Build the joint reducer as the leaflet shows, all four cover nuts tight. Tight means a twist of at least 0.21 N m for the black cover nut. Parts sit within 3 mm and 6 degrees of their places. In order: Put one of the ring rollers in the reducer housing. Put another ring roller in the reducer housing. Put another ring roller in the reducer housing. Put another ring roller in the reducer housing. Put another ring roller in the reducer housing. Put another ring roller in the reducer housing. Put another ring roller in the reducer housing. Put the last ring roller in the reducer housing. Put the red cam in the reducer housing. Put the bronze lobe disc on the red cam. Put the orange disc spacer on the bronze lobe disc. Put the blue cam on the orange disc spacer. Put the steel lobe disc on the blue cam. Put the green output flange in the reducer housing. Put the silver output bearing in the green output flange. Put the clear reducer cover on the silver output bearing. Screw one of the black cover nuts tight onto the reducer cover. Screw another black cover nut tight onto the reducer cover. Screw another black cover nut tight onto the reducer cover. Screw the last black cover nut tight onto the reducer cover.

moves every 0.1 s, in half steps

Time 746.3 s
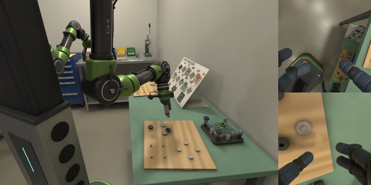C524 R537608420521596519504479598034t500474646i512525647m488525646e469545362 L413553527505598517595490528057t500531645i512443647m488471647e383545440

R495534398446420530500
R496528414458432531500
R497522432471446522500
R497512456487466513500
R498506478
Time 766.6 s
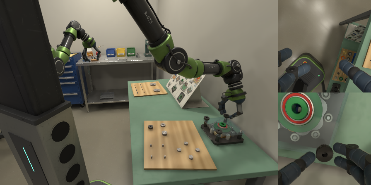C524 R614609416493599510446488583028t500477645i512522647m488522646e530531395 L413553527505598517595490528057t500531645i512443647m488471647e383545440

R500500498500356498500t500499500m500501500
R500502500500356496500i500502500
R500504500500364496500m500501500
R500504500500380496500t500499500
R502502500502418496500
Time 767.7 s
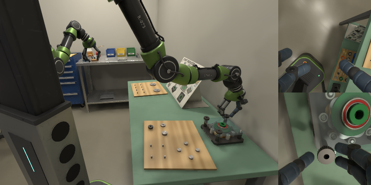C524 R614610416490599499401490490031t500475645i512524647m488523646e521537389 L413553527505598517595490528057t500531645i512443647m488471647e383545440

hold
Rt500504500i500494500m500495500
Rt500506500i500494500m500494500
Rt500506500i500499500m500499500
Rt500501499i500498499m500498499
R498498498t500505498i500494498m500495498
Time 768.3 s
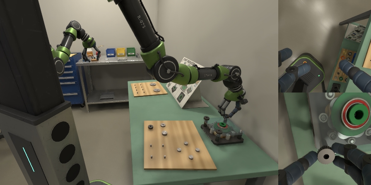C524 R614610416490599499401490490021t500481646i512519647m488519647e521537389 L413553527505598517595490528057t500531645i512443647m488471647e383545440

Rt500509496i500490497m500490497
Rt500512495i500489496m500489496
hold
R498496498500518500500
R498496496500552500500i500490497
R496496496500586500500
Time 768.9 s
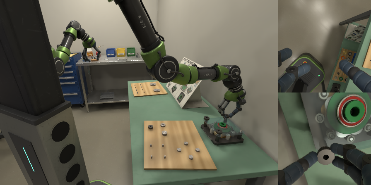C524 R614610416489599501401489507019t500481645i512517647m488518647e521537389 L413553527505598517595490528057t500531645i512443647m488471647e383545440

R496496496500610500500
R496498496500624500500
R496498496500630500500
R496496496498632500500
R496496496498632500500
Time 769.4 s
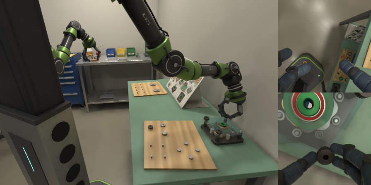C524 R614610416494599510444488582019t500481645i512517647m488518646e527533394 L413553527505598517595490528057t500531645i512443647m488471647e383545440

R496496496498632500500
R496496498498632500500
R496496498498628500500
R496496498500620502500
R496496498500594502500
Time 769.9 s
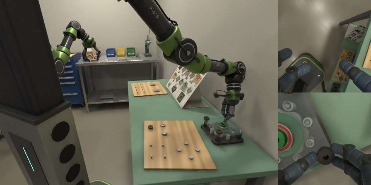C524 R613610416504599510531489595019t500481645i512517647m488518646e539524398 L413553527505598517595490528057t500531645i512443647m488471647e383545440

R498496498500556502500
hold
hold
hold
hold
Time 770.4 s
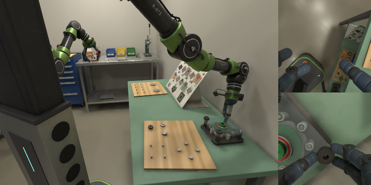C524 R613610416505599509546490588019t500481645i512517647m488518646e543520399 L413553527505598517595490528057t500531645i512443647m488471647e383545440

R498494498500486498500t500509498i500493498m500493498
R500492498500466498500t500503499i500497499m500497499
R500490498500428498500t500499500i500501500m500501500
R502490498502394500500t500498500i500502500m500502500
R500490498500370500500t500497500i500502500m500504500
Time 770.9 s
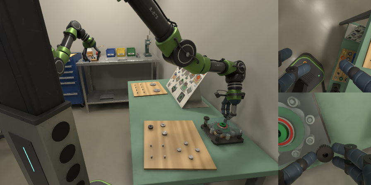C524 R614609416500599512505488599023t500479645i512520647m488519647e538525398 L413553527505598517595490528057t500531645i512443647m488471647e383545440

R500494498500360498500t500497500i500503500m500504500
R498496498498356498500
R498498500500354498500i500503499m500502500
R500500500500354498500t500499500m500502500
R500502500500356498500
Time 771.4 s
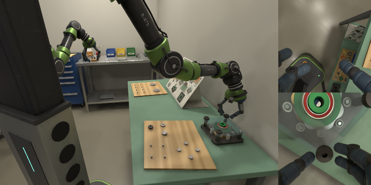C524 R614609416490599506416488553030t500476645i512523647m488523647e526534393 L413553527505598517595490528057t500531645i512443647m488471647e383545440

R500504500500366496500t500499500
R500504500502380496500
R500504500502418496500
R500502498
hold
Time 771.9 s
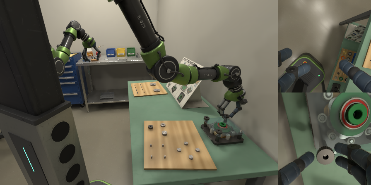C524 R614610416490599499401490491031t500475645i512523646m488524647e521537389 L413553527505598517595490528057t500531645i512443647m488471647e383545440

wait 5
R498496498
hold
hold
hold
Rt500504500i500496500m500496500
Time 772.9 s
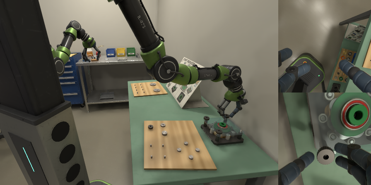C524 R614610416490599499401490491031t500475645i512523646m488524647e521537389 L413553527505598517595490528057t500531645i512443647m488471647e383545440

Rt500505500i500495500m500495500
Rm500495500
R496498500t500505500i500495500m500495500
Rt500500501i500495500m500499500
Rt500501500i500499500m500499500
Rt500505498i500498499m500496499
Rt500510496i500495498m500493498
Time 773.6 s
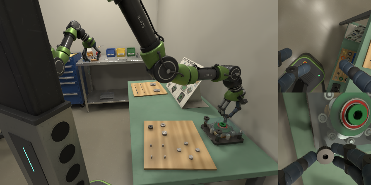C524 R614610416490599499401490491021t500480646i512518647m488519647e521537389 L413553527505598517595490528057t500531645i512443647m488471647e383545440

R498498498500504500500
R498498498500534500500t500509497i500494498m500493498
R496498498500568500500
R496498498500600500500t500509497i500493498
R496498496500618500500t500510497m500492497
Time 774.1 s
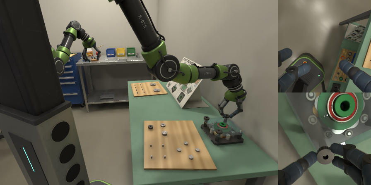C524 R614610416490599504405489530019t500481645i512517646m488518647e522536390 L413553527505598517595490528057t500531645i512443647m488471647e383545440

R496498496500628500500t500511496i500493498m500492497
R496498496498632500500t500512496i500492498m500491497
R496496498498632500500
R496496498498632500500i500492497
R496496498498632500500
